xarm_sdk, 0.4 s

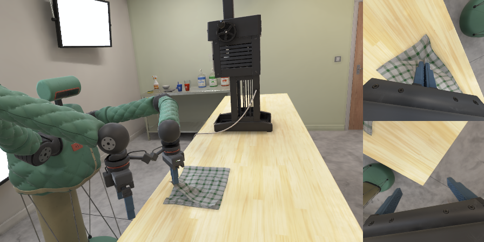R 725 -552 1089, 0 0 -100, 67 -74 0, 110. L 793 -282 1021, 0 1 -100, -64 76 0, 2. Camera 1092 -1110 1499, -28 93 -26, 96 26 -10
right.set_servo_cartesian([724.7, -551.7, 1089.4, 179.9, -0.1, 42.3])
right.set_gripper_position(850)
left.set_servo_cartesian([793.3, -282.3, 1021.0, 179.8, 0.3, -139.8])
left.set_gripper_position(19)

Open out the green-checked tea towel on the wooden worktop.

right.set_servo_cartesian([725.4, -551.9, 1088.8, 179.9, -0.1, 42.3])
left.set_servo_cartesian([858.1, -268.1, 1043.1, 180.1, -0.2, -156.4])
left.set_gripper_position(15)
